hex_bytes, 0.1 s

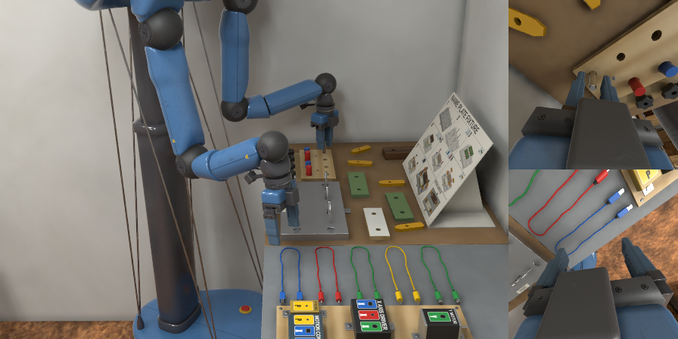R 47 826 1343, 10 99 -10, -49 -4 -87, 94. L 219 911 2061, 0 100 -1, -73 -1 -68, 30. Base. Camera 964, -1 44 90, 100 3 0

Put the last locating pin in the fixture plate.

8008008008008008000007FE80780D800800800AE8800800800
